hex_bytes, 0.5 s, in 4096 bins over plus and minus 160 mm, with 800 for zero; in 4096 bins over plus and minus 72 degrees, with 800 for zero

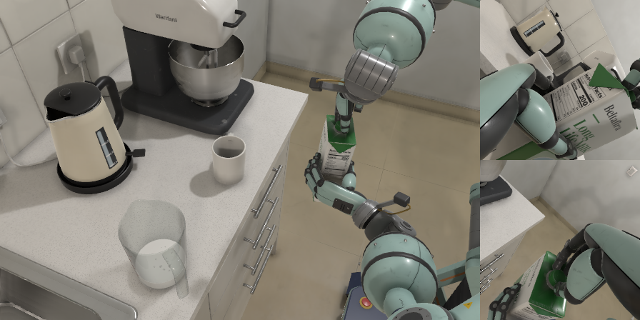R 212 561 658, 0 100 1, 20 -1 98, 16, tips 8 32 123, 22 63 125, 2 63 124, -10 43 55. L 198 663 652, -3 -6 100, 100 2 3, 54, tips 11 0 125, 20 -68 126, 3 -68 126, -13 -69 122. Camera 761, 0 71 70, 100 0 0

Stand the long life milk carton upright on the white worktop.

7FF80D7F7800800800F3571E6099038189178757DF90D8908008008007F57FD807800800800996800800800800800800800800800800800800
